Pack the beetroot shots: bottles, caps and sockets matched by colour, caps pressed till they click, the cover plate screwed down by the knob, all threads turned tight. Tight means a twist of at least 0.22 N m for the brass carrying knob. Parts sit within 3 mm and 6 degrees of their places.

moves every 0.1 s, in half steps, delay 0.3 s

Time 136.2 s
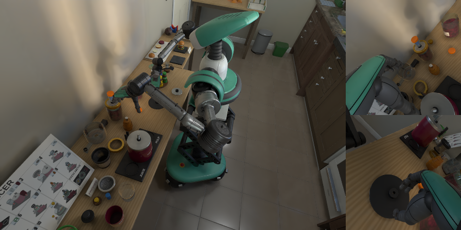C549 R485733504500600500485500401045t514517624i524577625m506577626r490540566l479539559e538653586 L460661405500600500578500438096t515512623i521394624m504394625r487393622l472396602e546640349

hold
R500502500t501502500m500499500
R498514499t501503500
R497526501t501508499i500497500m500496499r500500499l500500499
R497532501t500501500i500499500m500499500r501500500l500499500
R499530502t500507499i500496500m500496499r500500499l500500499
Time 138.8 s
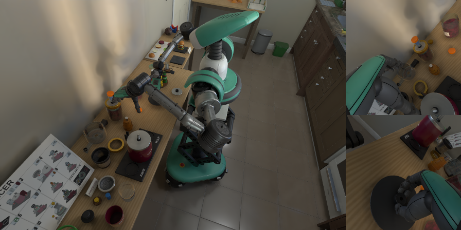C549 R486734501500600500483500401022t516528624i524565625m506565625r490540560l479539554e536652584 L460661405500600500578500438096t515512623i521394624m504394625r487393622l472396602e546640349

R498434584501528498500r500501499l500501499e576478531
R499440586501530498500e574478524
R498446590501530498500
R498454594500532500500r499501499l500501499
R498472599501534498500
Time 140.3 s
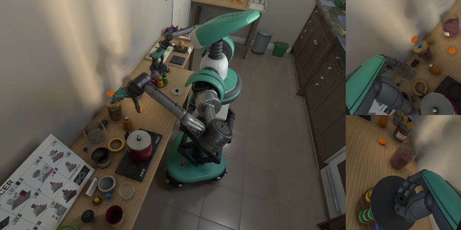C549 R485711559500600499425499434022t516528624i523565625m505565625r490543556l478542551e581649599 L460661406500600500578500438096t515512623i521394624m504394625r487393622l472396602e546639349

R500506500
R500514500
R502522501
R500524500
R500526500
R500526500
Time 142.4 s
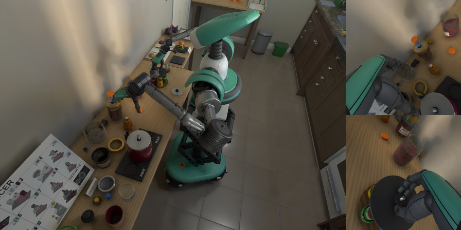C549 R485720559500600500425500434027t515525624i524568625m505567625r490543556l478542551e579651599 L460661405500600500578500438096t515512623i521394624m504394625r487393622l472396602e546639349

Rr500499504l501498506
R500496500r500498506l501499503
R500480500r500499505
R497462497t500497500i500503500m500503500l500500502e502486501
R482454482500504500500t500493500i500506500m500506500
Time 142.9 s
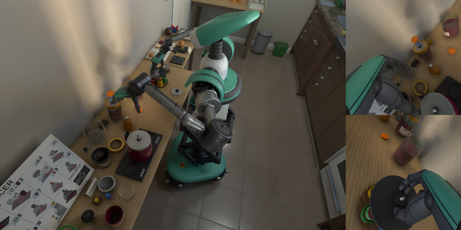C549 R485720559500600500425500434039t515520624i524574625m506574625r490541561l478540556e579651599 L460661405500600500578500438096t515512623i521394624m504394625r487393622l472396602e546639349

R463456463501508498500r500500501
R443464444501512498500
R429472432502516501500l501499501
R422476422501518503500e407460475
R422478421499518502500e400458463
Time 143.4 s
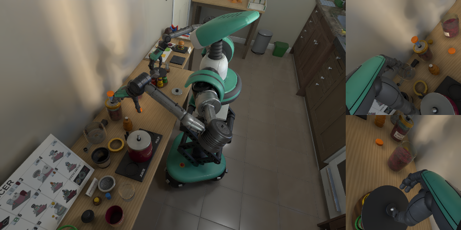C549 R480711554500600500423500436050t515514624i524579625m506580625r490540566l478540559e576647599 L460661406500600500578500438096t515512623i521394624m504394625r487393622l472396602e546640349

R422480422500516500500e402458455
R422486422500516500500
R420488422499518502500
R421496420499518502500
R421500420501518503500e414484426
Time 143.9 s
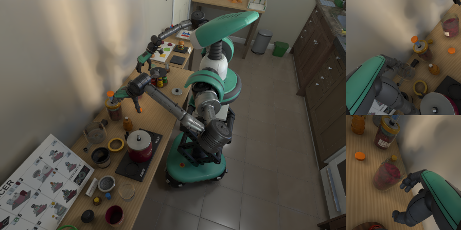C549 R460705534501600500414501449052t515513624i524580625m506580625r490540566l479539559e552638592 L460661406500600500578500438096t515512623i521394624m504394625r487393622l472396602e546640349

R421500420502518501500e419490419
R420500422500518500500e423500414
R421506424499518502500e428510412
R429528432501516503500e439520412
R438558440501514503500e447538418
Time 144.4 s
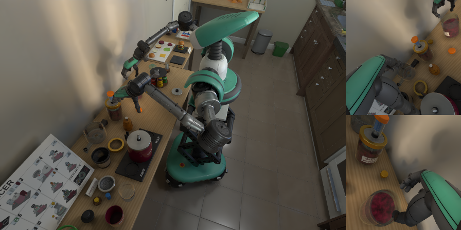C549 R439704513501600500407501463052t515513624i524580625m506580625r490540566l479539559e529633574 L460661405500600500578500438096t515512623i521394624m504394625r487393622l472396602e546640349

R449580451499512502500e455560430
R458590459499510502500e464578440
R466592467501508503500
R470582473501506503500
R478564480
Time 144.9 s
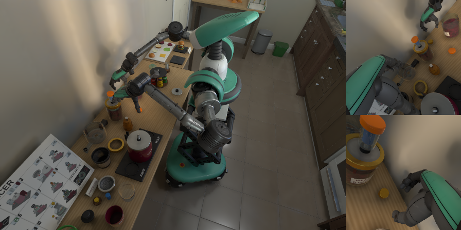C549 R423716497501600500403501475052t515513624i524580625m506580625r490540566l479539559e513641552 L460661405500600500578500438096t515512623i521394624m504394625r487393622l472396602e546640349

R487548490500504500500e496548472
R494528498e500532489
hold
hold
hold
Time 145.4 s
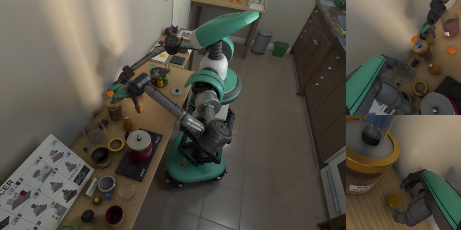C549 R417733491501600500402501480052t515513624i524580625m506580625r490540566l479539559e509659539 L460661405500600500578500438096t515512623i521394624m504394625r487393622l472396602e546640349

R499500502
hold
R500506500
R498514499
R497520501t500501500e502524494
R498524499t500506500i500498500m500497499e502528494
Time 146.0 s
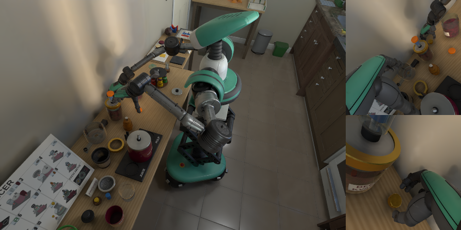C549 R416734491500600500402500480052t515513624i524580625m506580625r490540566l479539559e509659539 L460661405500600500578500438096t515512623i521394624m504394625r487393622l472396602e546640349

R500524500t500503500m500498500e502526496
R501522498t500504500e502522494
R498514499t500509500i500495500m500496500r500500498l500500498e504516495
R500508500t500501500i500499500m500499500r500500501l501500500
Rt500507500i500496500m500496500r500500499l500500499
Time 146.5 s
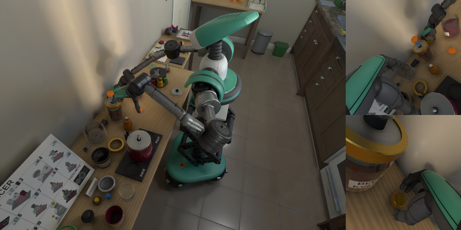C549 R416740491500600500402500480046t515517624i524578625m506578625r490540566l479539559e509666538 L460661405500600500578500438096t515512623i521394624m504394625r487393622l472396602e546640349

Rt500496500i500501500m500501500r500500501l500500501
Rt500504500i500495500m500495500
Rt500508500i500490500m500490500
Rt500511500i500489500m500488500
Rt500504500i500489500m500488500
Ri499499499m500500499
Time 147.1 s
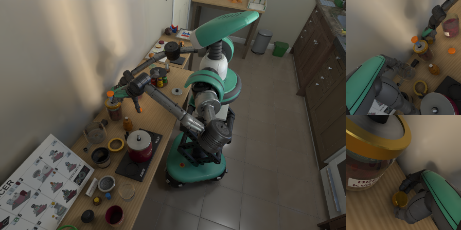C549 R416741491500600500402500480039t515521624i524575625m506575625r490540566l479539559e509667537 L460661405500600500578500438096t515512623i521394624m504394625r487393622l472396602e546640349

Rt501511497i499498499m500498498r500500498l500500498
Rt502520495i499497498m500497497r500500497l501500497
Ri499493498m500494497
R500488500i499490497m499491497r500500497l501501497
R500470500r500500497e501494513
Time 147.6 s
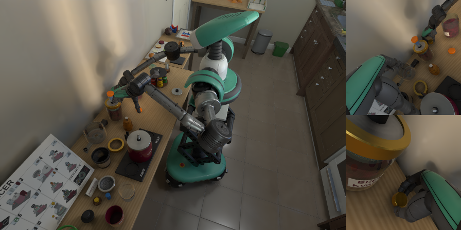C549 R416741491500600500402500480029t515524625i524568625m506568625r490540566l479539559e509667537 L460661405500600500578500438096t515512623i521394624m504394625r487393622l472396602e546640349

R501450503499498502500l500500498e502486527
R508438508500496500500t501517495r500500497l500500498
R517426518500492500500
R528418527500486500500i498491498r500501497l500501498
R535412536500482500500
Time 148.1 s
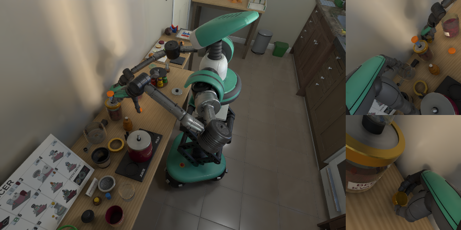C549 R416736491500600500402500480027t515526624i524569625m506568625r490540561l479540555e510665540 L460661405500600500578500438096t515512623i521394624m504394625r487393622l472396602e546640349

R540406540500480500500e528450574
R543406542499478497500i499490498r499501498l500501499e532452569
R546410545499476497500e537460567
R553432554501472498500
R564460565500468500500r500502499l500501499
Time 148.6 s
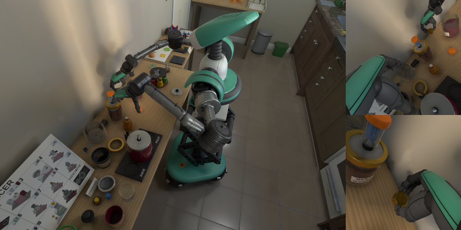C549 R423715498499600500405499468027t515526624i523569625m505568625r490541558l479541552e514654557 L460661406500600500578500438096t515512623i521394624m504394625r487393622l472396602e546640349

R572486573499464497500
R575498576499462497500
R575500574499460497500e570516566
R575500574498460499500e570514557
R575504574501460498500e567516547
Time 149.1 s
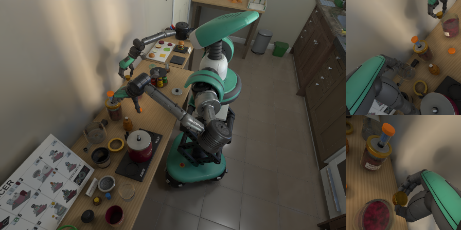C549 R438700513499600500417500445027t515526624i524569625m505568625r490543556l478542551e527650576 L460661405500600500578500438096t515512623i521394624m504394625r487393622l472396602e546640349

R577508577501462498500e569516543
R577512575499462497500e567516536
R575514576499460497500e563516530
R573512575498460499500e561510525
R575518574499462497500
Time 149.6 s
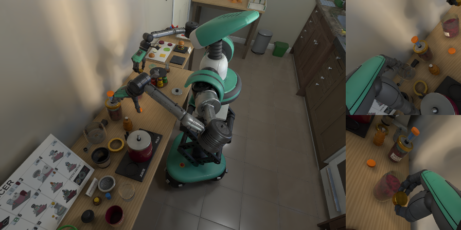C549 R457701532499600501441500420027t515526624i524569625m505568625r490543556l478542551e545654590 L460661405500600500578500438096t515512623i521394624m504394625r487393622l472396602e546640349

R571512570501464498500
R565510563501466498500
R550516551499474497500
R535520536499482497500
R521520522501464498500
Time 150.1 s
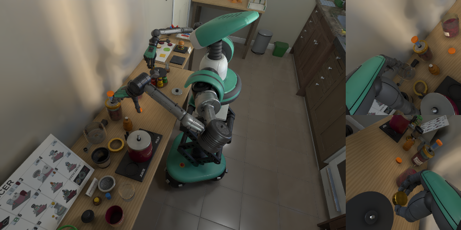C549 R476704551499600500471500404027t515526624i524569625m505568625r490543556l478542551e561657597 L460661406500600500578500438096t515512623i521394624m504394625r487393622l472396602e546640349

R510512508500428500500e443502485
R500504500500402500500e416498474
R497500497500392500500
R497500497501388498500e413494460
R499500497501388498500
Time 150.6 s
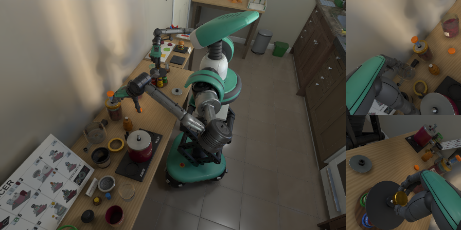C549 R485708560499600500506500400027t515526624i524569625m505568625r490543556l478542551e561658597 L460661406500600500578500438096t515512623i521394624m504394625r487393622l472396602e546640349

R498496499501412498500e442484468
R501498498501454498500
hold
hold
Rm501493498
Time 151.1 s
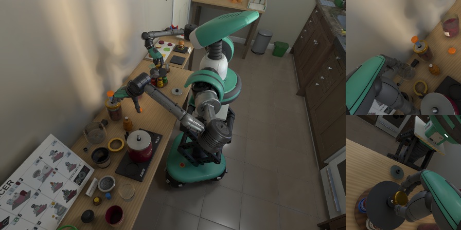C549 R484708559500600499583500444027t515526624i524569625m505568625r490543556l478542551e541657588 L460661405500600500578500438096t515512623i521394624m504394625r487393622l472396602e546640349

R500502500
R501508498
R501512498
R501514498
R500514500
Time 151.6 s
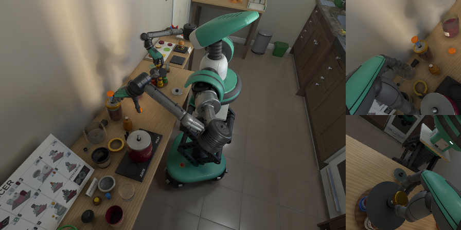C549 R484708559500600500586500449027t515526624i524569626m506568625r490543556l478542551e540656587 L460661406500600500578500438096t515512623i521394624m504394625r487393622l472396602e546640349

R500514500
R500510500
hold
hold
R502506501500512500500t502518495i498489497m500491497
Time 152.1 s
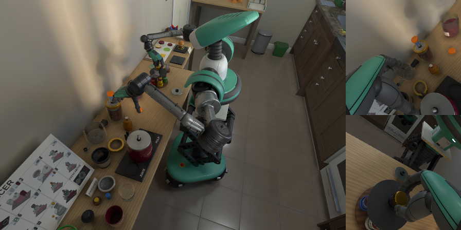C549 R484712559501600500586499449027t515526624i524569626m507568625r490543556l478542551e540658587 L460661406500600500578500438096t515512623i521394624m504394625r487393622l472396602e546640349

R502508501500532500500t502519495i498488497
R502510501500564500500e540502523
R501510503500592500500e560500533
R501508503500608500500e579500539
R501508503500612500500e592502538
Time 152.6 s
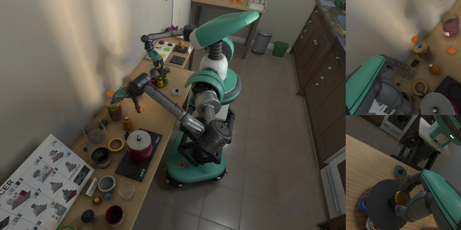C549 R485712559500600500581500441027t514526624i524568625m507568625r490543556l478542551e541658588 L460661405500600500578500438096t515512623i521394624m504394625r487393622l472396602e546640349

R499508502500612500500e597498533
R501508503500612500500e602496527
R502508501500612500500e600494520
R502508501500610500500e592490512
R502508501498604499500t503520494
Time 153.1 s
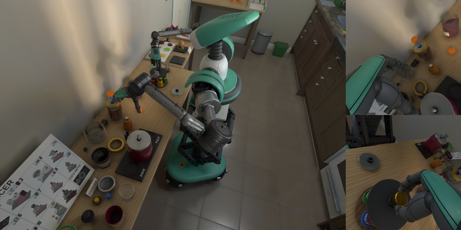C549 R485712559500600501504501400027t514526624i524568625m507568625r490543556l478542551e561657597 L460661405500600500578500438096t515512623i521394624m504394625r487393622l472396602e546640349

R502508501497598501500
R503508499500594500500
R503508499500590500500
R501508498500590500500
R501508498500592500500t505520494
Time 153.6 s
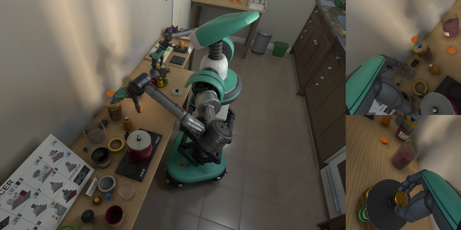C549 R485713559500600500422500438027t514526624i524568625m507568625r490543556l478542551e582655599 L460661405500600500578500438096t515512623i521394624m504394625r487393622l472396602e546640349

R502508496501596498500
R501508498501602498500e437504500
R501508498501608498500e415504497
R501508498501612498500e393510486
R501508498501612498500e384512476
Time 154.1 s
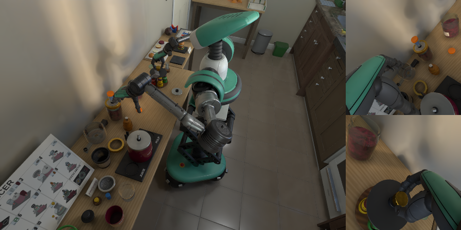C549 R485713559500600500401500515027t514526624i524568625m507568625r490543556l478542551e582656599 L460661405500600500578500438096t515512623i521394624m504394625r487393622l472396602e546640349

R501508498501612498500e387514469
R501510498501612498500e394510463
R499510497502612496500e402488460
R498510499502612496500e412462457
R500510500502612496500e425446456
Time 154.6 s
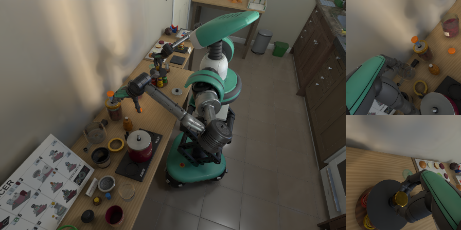C549 R485713559499600499456500590027t515526624i524568625m507568625r490543556l478542551e558658596 L460661405500600500578500438096t515512623i521394624m504394625r487393622l472396602e546640349

R500508500501598498500e446450463
R499508502501560498500e471472477
Re489492491
hold
hold
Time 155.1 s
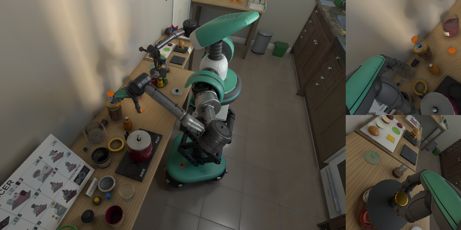C549 R485713558499600500548500588027t515526624i524568625m507568625r490543556l478542551e538649586 L460661405500600500578500438096t515512623i521394624m504394625r487393622l472396602e546640349

R499504502t503513497i499493498m499495498
R499498502t501503500i500498500m500499500e499488497
Rt500499500i500501500m500501500e499486497
Rt500499500i500502500m501502500
Rt500499500i500502500m500502500
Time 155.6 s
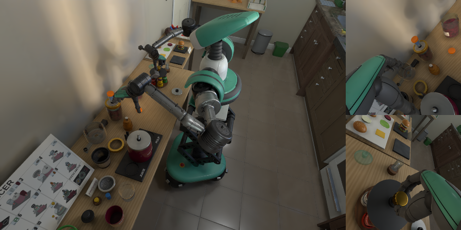C549 R485712558500600501556500583027t515526624i524568625m507568625r490543556l478542551e537647584 L460661405500600500578500438096t515512623i521394624m504394625r487393622l472396602e546640349

Rt500498500i500503500m500503500
Rt500495500i500505500m500505500r500499502l500499501
Rt501495500r500497503l501497503
Rt501497500m500503500r500499505l501497504
Rr500499504l500499504
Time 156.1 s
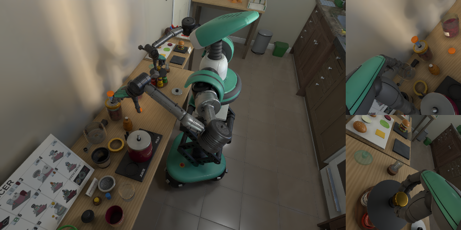C549 R485712559500600500556500583034t514522624i524571626m507571625r490543556l478542551e536646584 L460661405500600500578500438096t515512623i521394624m504394625r487393622l472396602e546640349

Ri499500500r500501505l500500503
R502498501500494500500t500498500i499502500m500502500r500499505
R502498501500458500500t500496500i500504500m500505500l501500502e514458503
R502500501498418499500i500504500r500499503e527438509
R502498501498396499500l500500502
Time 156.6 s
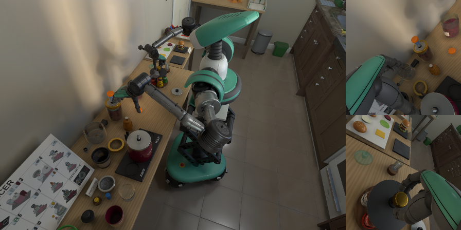C549 R485712559500600500556500583041t515518624i524575625m507575625r490541562l478540556e536645584 L460661405500600500578500438096t515512623i521394624m504394625r487393622l472396602e546640349

R504500500498394499500l500500502
R504500502499394502500
R502500501499392502500
R501498498499392502500
R501498498497392501500
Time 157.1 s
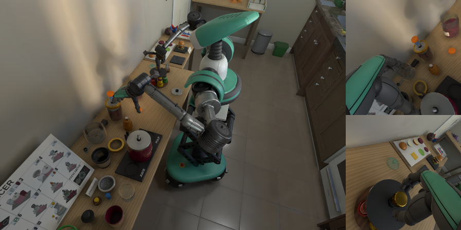C549 R485712559501600500483500599050t515515624i524579625m507580625r490540566l478540559e545637588 L460661405500600500578500438096t515512623i521394624m504394625r487393622l472396602e546640349

R502498501497394501500
R499498502499394502500
R498500504499400502500
R498500504498408504500
R498500506497414501500
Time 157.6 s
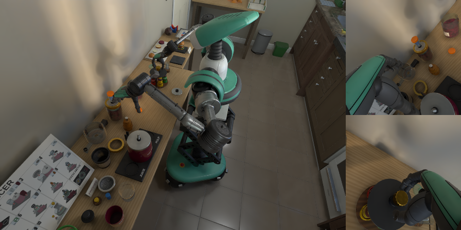C549 R485712559501600500409501542050t515515624i524579625m507580625r490540566l478540559e572643598 L460661405500600500578500438096t515512623i521394624m504394625r487393622l472396602e546640349

R498498506497418501500
R496498505497418501500
R497500503497416501500e476504501
R497500503500412500500 Le500500500
R497502501500406500500e441500497
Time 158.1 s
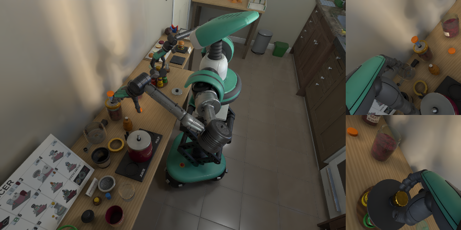C549 R485712559500600500410501457050t515515624i524579625m507580625r490540566l478540559e584649599 L460661405500600500578500438096t515512623i521394624m504394625r487393622l472396602e546640349

R496496500499398502500
R501502498498394499500
R496498498497392501500
R498500499500392500500e403496473
R498500499500392500500
